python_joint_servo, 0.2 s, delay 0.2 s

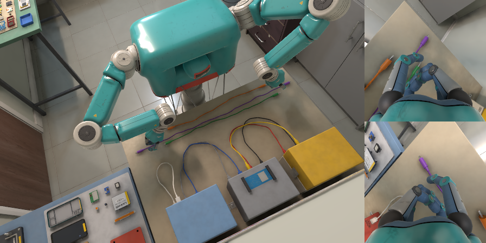R joints 71 60 -84 139 71 -114 -2, 301 -320 41, 8 -57 -82, -11 81 -57, 0, tips 0 24 80, 13 0 123, 0 -5 97, -13 0 123. L joints 121 55 -137 143 84 -73 9, 273 356 67, 0 58 -81, -1 81 58, 0, tips 0 -24 80, 14 0 123, 0 5 97, -13 0 123. Torso joints 423. Base. Camera 758 -199 1021, -46 6 -89, 36 92 -13
right.servo_j([1.247, 1.038, -1.460, 2.432, 1.245, -1.992, -0.036])
right.gripper.move(0.000)
right.move_thumb(0.000, 0.024, 0.080)
right.move_index(0.013, 0.000, 0.123)
right.move_middle(0.000, -0.005, 0.097)
right.move_ring(-0.013, 0.000, 0.123)
left.servo_j([2.104, 0.956, -2.400, 2.502, 1.469, -1.275, 0.154])
left.gripper.move(0.000)
left.move_thumb(0.000, -0.024, 0.080)
left.move_index(0.014, 0.000, 0.123)
left.move_middle(0.000, 0.005, 0.097)
left.move_ring(-0.013, 0.000, 0.123)
torso.move(0.423)
base.move(0.000, 0.000, 0.000)

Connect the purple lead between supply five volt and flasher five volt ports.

right.servo_j([1.301, 1.041, -1.514, 2.419, 1.317, -1.948, 0.066])
right.move_thumb(0.000, 0.024, 0.085)
right.move_middle(0.000, -0.012, 0.085)
left.servo_j([1.961, 1.000, -2.381, 2.501, 1.352, -1.324, 0.215])
left.move_thumb(0.000, -0.024, 0.085)
left.move_middle(0.000, 0.012, 0.085)
left.move_ring(-0.013, 0.000, 0.124)
